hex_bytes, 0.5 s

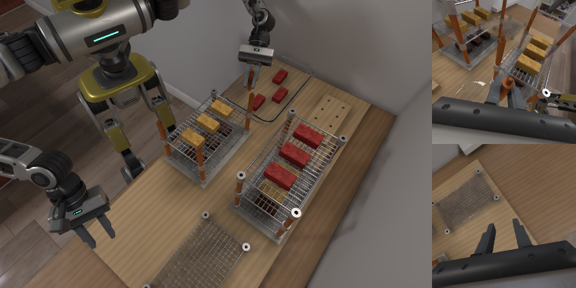R -281 641 140, 25 87 -44, -87 0 -49, 36. L 103 639 631, -22 58 -79, -96 0 27, 15. Base. Camera 828, -1 85 53, 100 1 0

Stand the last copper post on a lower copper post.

800800800800800800AC595DD329024A27FAA65FFF800800800
